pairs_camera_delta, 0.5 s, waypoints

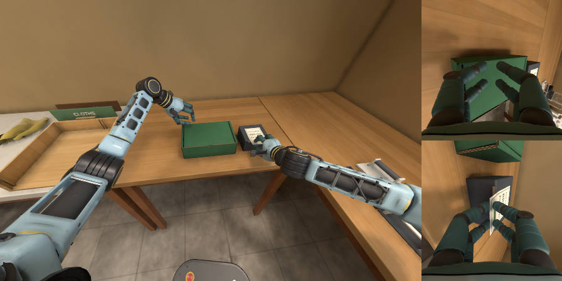R 217 11 618, -12 -25 96, -7 -96 -26, 0, tips 19 -7 132, 19 9 132, -19 9 132, -19 -7 131. L -100 -106 668, 54 36 76, 80 -49 -34, 14, tips 18 15 131, 19 -15 131, -19 -15 131, -19 15 131. Base. Head 4 45. Camera 527, 0 -71 -71

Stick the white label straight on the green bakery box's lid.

R: position x=+0 y=-9 z=-7 thumb thumb_x=+0 thumb_y=+11 thumb_z=-6 index index_x=+0 index_y=-16 index_z=-9 middle middle_x=+0 middle_y=-15 middle_z=-8 ring ring_x=+0 ring_y=+15 ring_z=-8 | L: position x=+0 y=+0 z=+1 rotation rx=-0.1 ry=+0.0 rz=+0.0 thumb thumb_x=+0 thumb_y=+0 thumb_z=+0 index index_x=+0 index_y=-1 index_z=+1 middle middle_x=+0 middle_y=+0 middle_z=+0 ring ring_x=+0 ring_y=+0 ring_z=+0 | base forward=+0 left=+0 turn_left=+0.0
